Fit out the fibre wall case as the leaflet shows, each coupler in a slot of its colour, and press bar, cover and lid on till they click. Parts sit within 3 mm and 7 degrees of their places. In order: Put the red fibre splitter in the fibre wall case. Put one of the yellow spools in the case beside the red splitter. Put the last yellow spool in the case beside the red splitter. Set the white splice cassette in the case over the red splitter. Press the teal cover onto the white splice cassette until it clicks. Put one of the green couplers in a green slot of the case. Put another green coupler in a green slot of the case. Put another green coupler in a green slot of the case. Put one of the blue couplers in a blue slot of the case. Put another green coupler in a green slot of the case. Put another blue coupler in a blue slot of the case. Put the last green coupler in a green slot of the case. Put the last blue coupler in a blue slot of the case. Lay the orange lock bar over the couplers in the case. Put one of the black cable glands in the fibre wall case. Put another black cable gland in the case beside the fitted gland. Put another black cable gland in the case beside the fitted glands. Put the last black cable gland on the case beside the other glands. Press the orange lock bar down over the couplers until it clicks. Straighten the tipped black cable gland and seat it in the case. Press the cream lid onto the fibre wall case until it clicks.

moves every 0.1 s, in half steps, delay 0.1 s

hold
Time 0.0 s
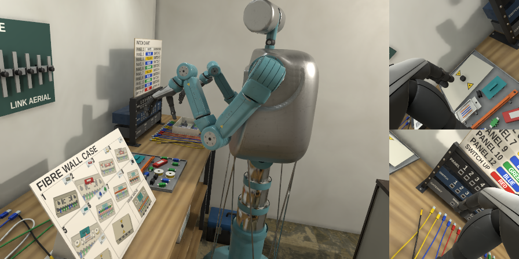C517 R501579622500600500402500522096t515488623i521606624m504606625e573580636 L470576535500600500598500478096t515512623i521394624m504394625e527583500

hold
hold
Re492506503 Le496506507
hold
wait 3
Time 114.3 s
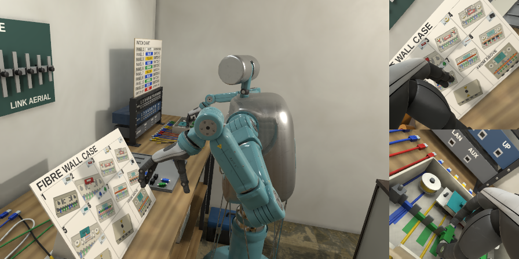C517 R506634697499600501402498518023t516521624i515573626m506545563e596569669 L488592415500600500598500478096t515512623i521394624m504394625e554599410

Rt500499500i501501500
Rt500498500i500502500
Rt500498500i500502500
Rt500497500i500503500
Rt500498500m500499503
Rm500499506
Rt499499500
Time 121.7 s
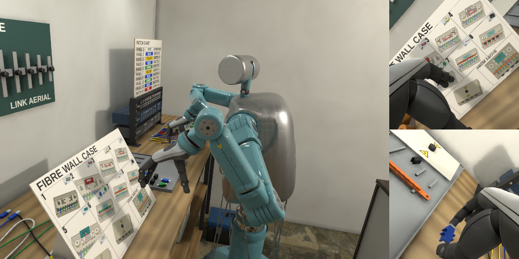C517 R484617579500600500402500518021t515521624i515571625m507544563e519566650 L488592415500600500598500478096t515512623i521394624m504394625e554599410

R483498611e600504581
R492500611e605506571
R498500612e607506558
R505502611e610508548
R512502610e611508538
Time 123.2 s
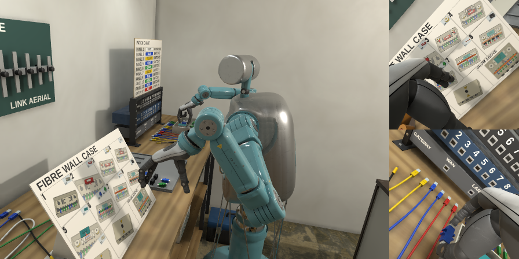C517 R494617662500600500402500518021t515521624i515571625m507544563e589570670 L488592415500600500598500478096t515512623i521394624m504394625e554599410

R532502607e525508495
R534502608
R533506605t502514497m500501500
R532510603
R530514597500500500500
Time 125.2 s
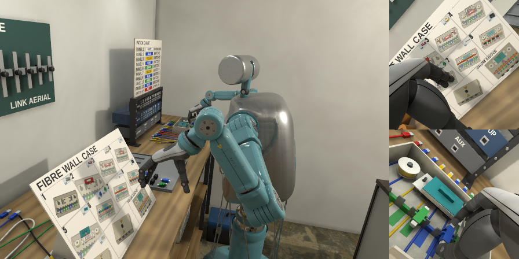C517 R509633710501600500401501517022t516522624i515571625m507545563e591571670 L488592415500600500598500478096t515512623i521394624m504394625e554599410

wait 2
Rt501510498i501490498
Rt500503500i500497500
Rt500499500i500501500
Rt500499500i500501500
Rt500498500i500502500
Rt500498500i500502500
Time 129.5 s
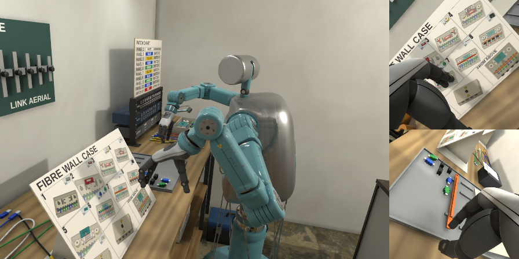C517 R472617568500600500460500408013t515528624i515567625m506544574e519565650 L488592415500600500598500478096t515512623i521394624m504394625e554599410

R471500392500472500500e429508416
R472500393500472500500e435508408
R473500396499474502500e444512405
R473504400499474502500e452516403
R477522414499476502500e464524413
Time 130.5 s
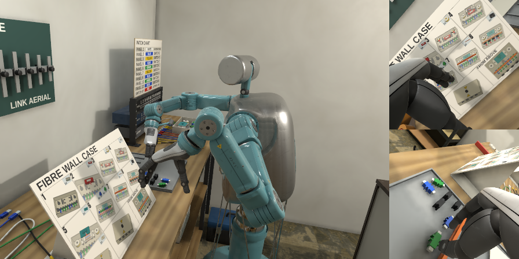C517 R462626531500600500496500400013t515528624i515567625m506544574e499574614 L488592415500600500598500478096t515512623i521394624m504394625e554599410

hold
hold
R500500500
R500508500
R501526498500502500500
R501536498
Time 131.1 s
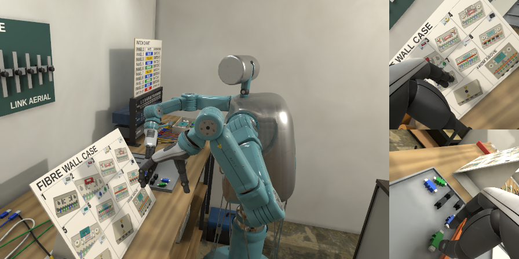C517 R462628531500600500497500400013t515528624i515567625m506544574e499576614 L488592415500600500598500478096t515512623i521394624m504394625e554599410

R500534500
R500524500
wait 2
Rt500502500i500498500
Rt500504500i500496500
hold
Rt500501500i500499500
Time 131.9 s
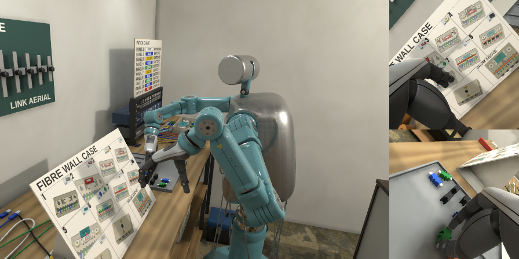C517 R462634530500600500496500400012t515528624i515566625m507544573e499579613 L488592415500600500598500478096t515512623i521394624m504394625e554599410

Rt501504499i501496499m500500499
Rt501506498i501494498m500500497
hold
Rm500500497
Rm500500497
Rm500500497
hold
Rm500500497
R505502503
R516502504500498500500m500500497
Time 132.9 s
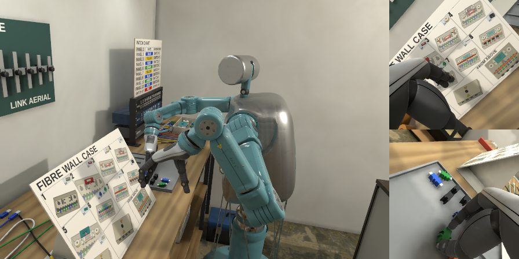C517 R462634530500600500496500400012t515528624i515566625m507544567e500579614 L488592415500600500598500478096t515512623i521394624m504394625e554599410

R518500505t500505499i501495499m500500499
R510498503t500501500i500499500m500500502
Rt500495500i500505500m500500505
Rt500488500i500512500m500500504
R501498498t500487500i500513500
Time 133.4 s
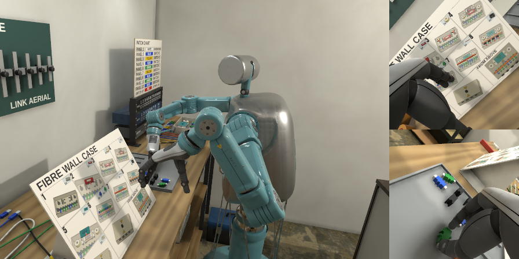C517 R464634531500600500497500400013t515527624i515566625m507544568e500579615 L488592415500600500598500478096t515512623i521394624m504394625e554599410

Ri500508500m499500505
hold
Rt500499500
Rm500500501
hold
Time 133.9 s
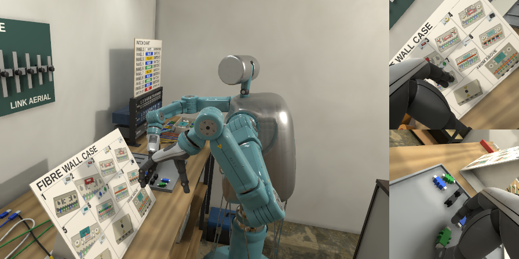C517 R464634531500600500497500400032t515515624i515579625m506544574e500579615 L488592415500600500598500478096t515512623i521394624m504394625e554599410

hold
R499510502
R499520502t500503500i500497500e502504501
R499516502t500505500i500495500
Rt500505500
R500502500t500504500i500495500
Rt500504500i500496500
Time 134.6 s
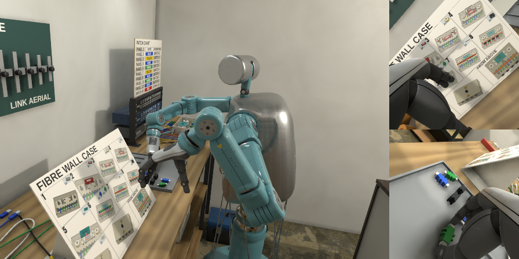C517 R464636531500600500497500400026t515519624i515575625m506544574e500580615 L488592415500600500598500478096t515512623i521394624m504394625e554599410

Ri500496500
Rt500499500i500499500
Rt500504499i500494499m500500499
Rt501510498i501489498m500500497
Rt501513498i501487498
Rm500500497
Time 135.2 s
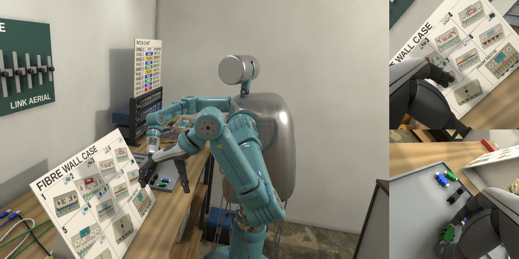C517 R464636531500600500497500400022t515521624i515572625m506544572e500580615 L488592415500600500598500478096t515512623i521394624m504394625e554599410

Rt501513498i502487497m500500497
Rm500500497
Rm500500497
hold
Rm500500497
R500488500
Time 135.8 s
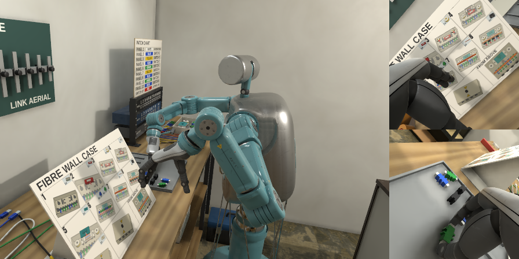C517 R464636531500600500497500400021t515522624i516572625m506544567e500580615 L488592415500600500598500478096t515512623i521394624m504394625e554599410

R500464500500502500500m500500497
R502436505500508500500
R503416515500518500500
R511422540500526500500m500501498e515440553
R519444571500530500500e531448579
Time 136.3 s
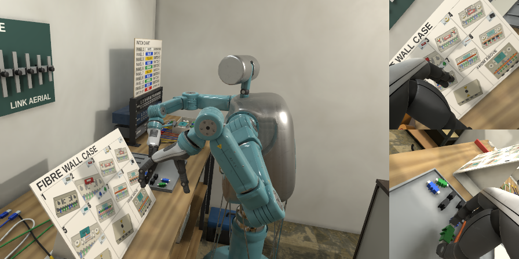C517 R465625533500600500491500400021t515522624i516571625m506544564e500573618 L488592415500600500598500478096t515512623i521394624m504394625e554599410

R524470596498532499500e547464599
R528490607498532499500e559480603
R528498610501530498500e564488594
R528500610501530498500e571492589
R527500609501532498500e578494584
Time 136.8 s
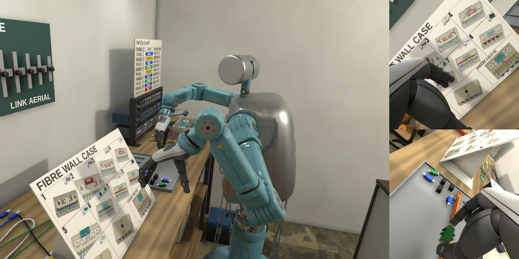C517 R471617556500600500463500407022t515522624i516571625m506545562e513564642 L488592415500600500598500478096t515512623i521394624m504394625e554599410

R528502610501532498500e583500575
R528500610501530498500e590500570
R528500610500530500500e595502561
R527500609500530500500e600502555
R527500609501532498500
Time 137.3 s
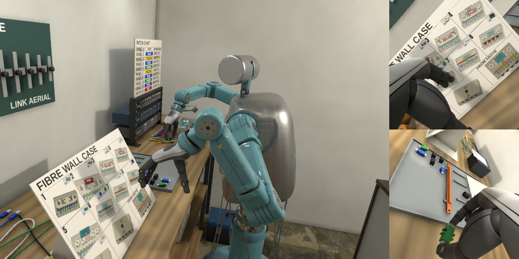C517 R478617585500600499438499421022t515522624i516571625m506545562e536564662 L488592415500600500598500478096t515512623i521394624m504394625e554599410

R527500609503532499500
R528500610503532499500
R529500608501530498500
R528500610501530498500
R528500610501530498500
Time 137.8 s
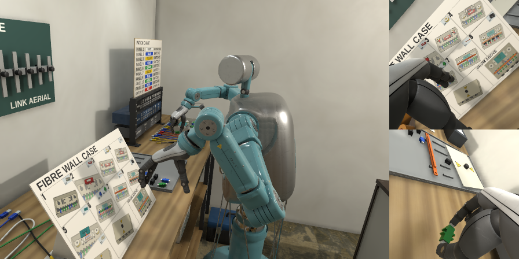C517 R486617617500600500417500444022t515522624i516571625m506545562e567568672 L488592415500600500598500478096t515512623i521394624m504394625e554599410

R528500610500532500500
R527502609500532500500
R527502609503532499500
R527500609503532499500
R528498610500532500500
